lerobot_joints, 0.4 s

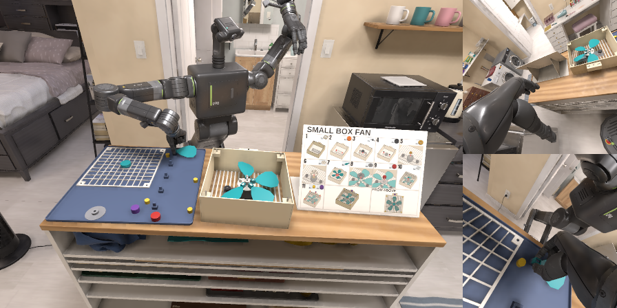R joints 110 75 -112 121 125 -96 -111, 250 -305 32, 0 0 -100, -91 40 0, 1, tips 15 34 124, 17 56 126, 6 44 67, -10 40 59, -21 40 53. L joints 17 135 46 105 133 -91 42, 260 237 442, 0 0 -100, -100 0 0, 96, tips 15 12 123, 21 -106 124, 4 -106 125, -13 -107 122, -28 -104 102. Torso joints 274. Base. Camera 1227 -461 640, -76 35 -55, 39 92 3
{"right_j1.pos": 110.1, "right_j2.pos": 74.7, "right_j3.pos": -112.2, "right_j4.pos": 121.4, "right_j5.pos": 125.1, "right_j6.pos": -96.1, "right_j7.pos": -110.7, "right_grip.pos": 1, "right_thumb_x.pos": 15.2, "right_thumb_y.pos": 34.1, "right_thumb_z.pos": 123.9, "right_index_x.pos": 17.2, "right_index_y.pos": 56.0, "right_index_z.pos": 125.5, "right_middle_x.pos": 6.3, "right_middle_y.pos": 43.6, "right_middle_z.pos": 66.6, "right_ring_x.pos": -9.7, "right_ring_y.pos": 40.4, "right_ring_z.pos": 58.7, "right_little_x.pos": -21.2, "right_little_y.pos": 40.2, "right_little_z.pos": 53.3, "left_j1.pos": 16.8, "left_j2.pos": 134.8, "left_j3.pos": 46.4, "left_j4.pos": 104.8, "left_j5.pos": 132.5, "left_j6.pos": -91.4, "left_j7.pos": 42.3, "left_grip.pos": 100, "left_thumb_x.pos": 15.0, "left_thumb_y.pos": 12.0, "left_thumb_z.pos": 123.1, "left_index_x.pos": 21.1, "left_index_y.pos": -105.7, "left_index_z.pos": 124.2, "left_middle_x.pos": 4.0, "left_middle_y.pos": -106.2, "left_middle_z.pos": 125.3, "left_ring_x.pos": -12.6, "left_ring_y.pos": -106.9, "left_ring_z.pos": 121.5, "left_little_x.pos": -28.1, "left_little_y.pos": -104.4, "left_little_z.pos": 102.2, "t1.pos": 274.1, "forward.pos": 0.0, "left.pos": 0.0, "turn_left.pos": 0.0}

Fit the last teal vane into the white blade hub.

{"right_j1.pos": 115.0, "right_j2.pos": 74.5, "right_j3.pos": -114.1, "right_j4.pos": 121.4, "right_j5.pos": 127.8, "right_j6.pos": -97.7, "right_j7.pos": -110.0, "right_grip.pos": 0, "right_thumb_x.pos": 17.1, "right_thumb_y.pos": 51.3, "right_thumb_z.pos": 118.7, "right_index_x.pos": 19.0, "right_index_y.pos": 39.8, "right_index_z.pos": 118.7, "right_middle_x.pos": 6.3, "right_middle_y.pos": 43.6, "right_middle_z.pos": 63.6, "right_ring_x.pos": -9.8, "right_ring_y.pos": 41.2, "right_ring_z.pos": 57.4, "right_little_x.pos": -21.2, "right_little_y.pos": 41.2, "right_little_z.pos": 51.3, "left_j1.pos": 16.9, "left_j2.pos": 135.0, "left_j3.pos": 46.3, "left_j4.pos": 104.6, "left_j5.pos": 132.6, "left_j6.pos": -91.5, "left_j7.pos": 42.2, "left_grip.pos": 100, "left_thumb_x.pos": 15.0, "left_thumb_y.pos": 12.0, "left_thumb_z.pos": 123.1, "left_index_x.pos": 21.1, "left_index_y.pos": -105.7, "left_index_z.pos": 124.2, "left_middle_x.pos": 4.0, "left_middle_y.pos": -106.2, "left_middle_z.pos": 125.3, "left_ring_x.pos": -12.6, "left_ring_y.pos": -106.9, "left_ring_z.pos": 121.5, "left_little_x.pos": -28.2, "left_little_y.pos": -104.4, "left_little_z.pos": 102.2, "t1.pos": 273.3, "forward.pos": -0.1, "left.pos": -0.1, "turn_left.pos": 0.0}
